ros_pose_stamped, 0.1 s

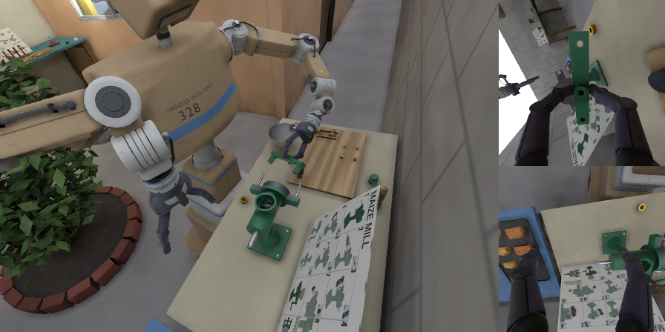R 329 -319 299, 0 0 -100, 0 100 0, 126, tips 0 -74 146, 0 74 147. L 352 94 150, -10 -92 -38, 32 33 -89, 17, tips 0 16 145, 0 -17 146. Base. Camera 656 -426 754, -48 50 -72, 81 58 -14
right_pose: {position: {x: 0.3289, y: -0.3188, z: 0.2986}, orientation: {x: 0.000, y: -1.000, z: 0.000, w: 0.001}}
right_gripper: {position: 0.1261}
right_thumb: {thumb_x: 0.0000, thumb_y: -0.0744, thumb_z: 0.1461}
right_index: {index_x: 0.0000, index_y: 0.0737, index_z: 0.1467}
left_pose: {position: {x: 0.3521, y: 0.0939, z: 0.1505}, orientation: {x: 0.163, y: 0.813, z: -0.557, w: 0.047}}
left_gripper: {position: 0.0172}
left_thumb: {thumb_x: 0.0000, thumb_y: 0.0164, thumb_z: 0.1454}
left_index: {index_x: 0.0000, index_y: -0.0174, index_z: 0.1458}
base: {forward: 0.0000, left: 0.0000, turn_left: 0.000}

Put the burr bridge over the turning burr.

right_pose: {position: {x: 0.3288, y: -0.3190, z: 0.2986}, orientation: {x: 0.000, y: -1.000, z: 0.000, w: 0.000}}
right_index: {index_x: 0.0000, index_y: 0.0736, index_z: 0.1468}
left_pose: {position: {x: 0.3614, y: 0.0867, z: 0.1572}, orientation: {x: 0.092, y: 0.785, z: -0.610, w: 0.055}}
left_gripper: {position: 0.0023}
left_thumb: {thumb_x: 0.0000, thumb_y: -0.0083, thumb_z: 0.1329}
left_index: {index_x: 0.0000, index_y: 0.0173, index_z: 0.1269}
base: {forward: 0.0001, left: 0.0000, turn_left: 0.000}
